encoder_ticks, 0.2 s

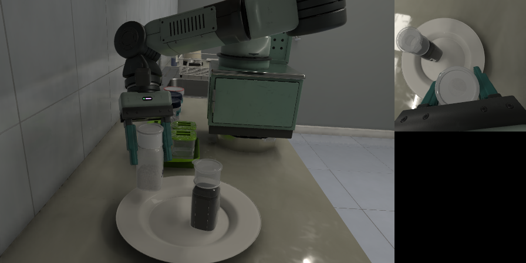R joints -15 85 -74 123 115 93 47, 401 -239 115, 44 18 -88, 38 -92 0, 54. Camera 924 -150 366, -94 -1 -35, -3 100 5
1879,3015,1201,3443,3362,3107,2588,54

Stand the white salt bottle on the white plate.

1825,3016,1212,3437,3363,3109,2566,45
